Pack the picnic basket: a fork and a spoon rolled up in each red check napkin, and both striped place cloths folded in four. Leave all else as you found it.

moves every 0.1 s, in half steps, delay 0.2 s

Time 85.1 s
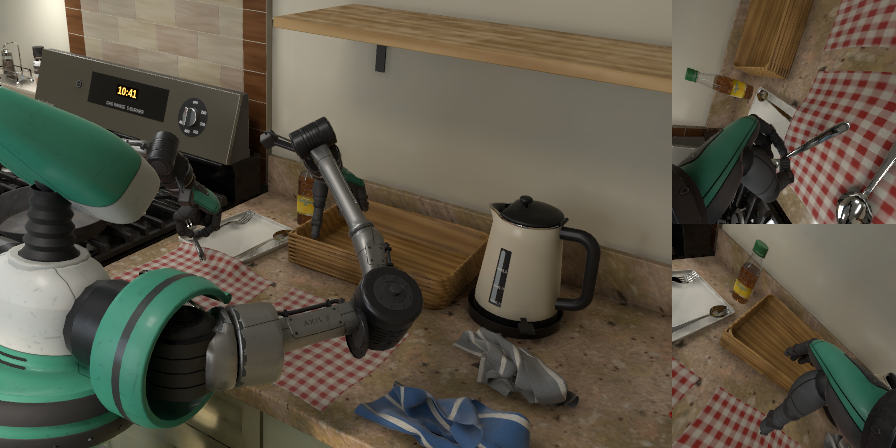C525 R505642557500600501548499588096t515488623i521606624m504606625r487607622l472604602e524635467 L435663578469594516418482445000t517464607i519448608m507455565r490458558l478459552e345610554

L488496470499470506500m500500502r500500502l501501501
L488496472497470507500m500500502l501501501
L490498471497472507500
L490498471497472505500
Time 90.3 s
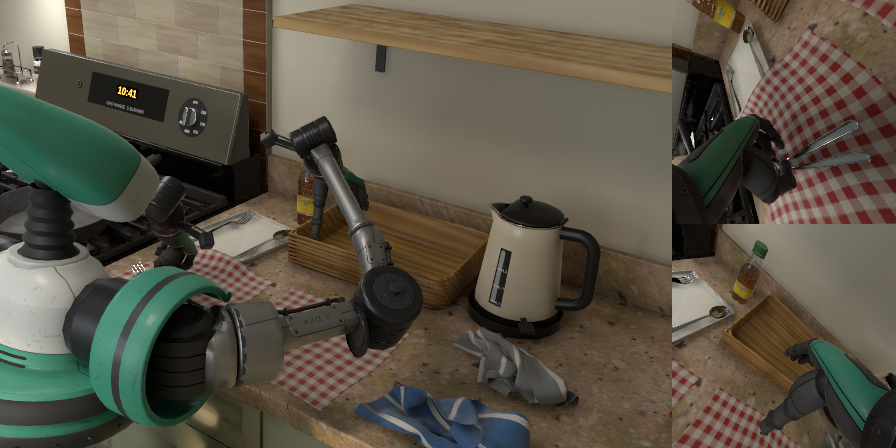C525 R505642557500600501548499588096t515488623i521606624m504606625r487607622l472604602e524635466 L425677555458591494459475412008t517469606i518436608m506457574r490460566l478461560e353607554

L511458504
L514456507500502500500
L517462511500508500500
L517470515500514498500
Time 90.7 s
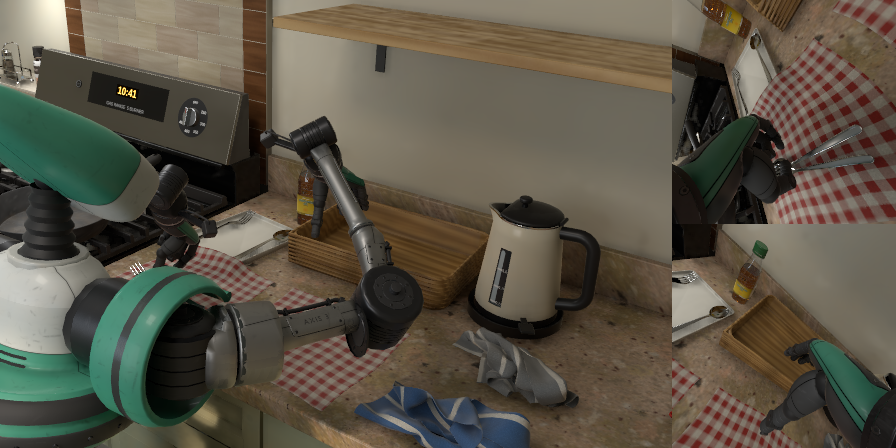C525 R505642557500600501548499588096t515488623i521606624m504606625r487607622l472604602e524635466 L427671556459591494459475412008t517469606i518436608m506457574r490460566l478461560e353605554

L520482518501520496500
L523492522501528496500e494500499
L523498524501532496500e492502500
L523500524501534494500
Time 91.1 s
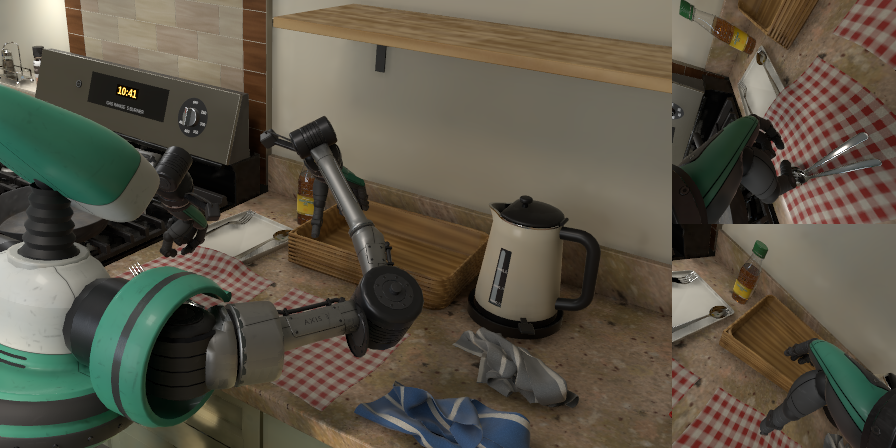C525 R505642557500600501548499588096t515488623i521606624m504606625r487607622l472604602e524635466 L431664559459591498450476417008t517469606i518436608m506457574r490460566l478461560e354604553

L523502524501534494500
L522502526503534493500
L522502526503534493500
L524504526501534494500
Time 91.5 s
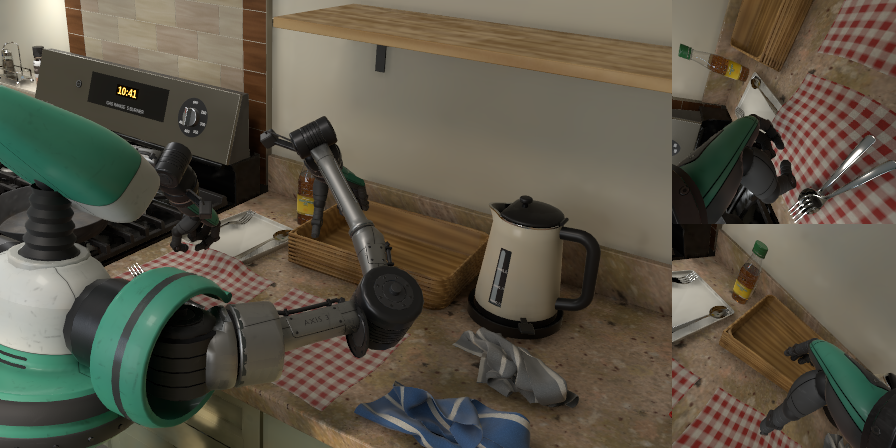C525 R505642557500600501548499588096t515488623i521606624m504606625r487607622l472604602e524635467 L437664565463593508431478432008t517469606i518436608m507457574r490460566l478461560e352606554

L524502526500534492500
L524502526500534492500
L522502526501534494500e490510502
L522504526501534494500
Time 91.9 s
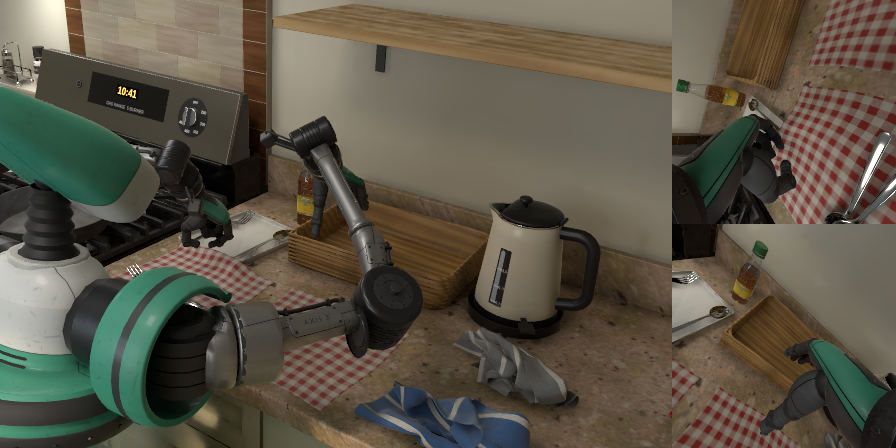C525 R505641557500600501548499588096t515488623i521606624m504606625r487607622l472604602e524635467 L442665571470594517415482451008t517469606i518436608m506457574r490460566l478461560e350610555

L522502526503534493500
L522504526501534494500
L522502528501534494500
L524502528501536494500
